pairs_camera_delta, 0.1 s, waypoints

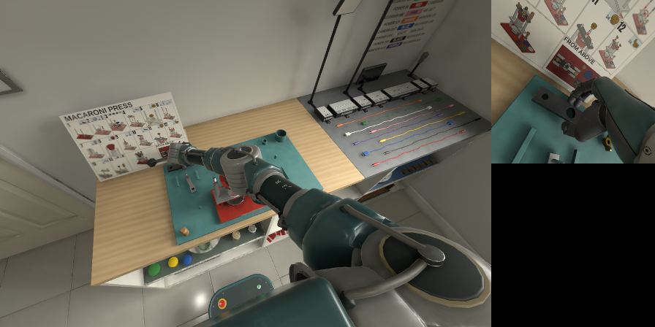R -287 0 884, 0 56 83, -36 -77 52, 35, tips 15 22 124, 24 72 125, 6 72 125, -10 40 66, -21 39 60. Base. Camera 762, 0 -56 -83

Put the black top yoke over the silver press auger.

position x=-1 y=+0 z=+0 grip=-9 thumb thumb_x=+0 thumb_y=+5 thumb_z=+0 index index_x=+0 index_y=-4 index_z=+0 middle middle_x=+0 middle_y=-5 middle_z=+0 ring ring_x=+0 ring_y=+0 ring_z=+0 little little_x=+0 little_y=-1 little_z=+0 | base forward=+0 left=+0 turn_left=+0.0
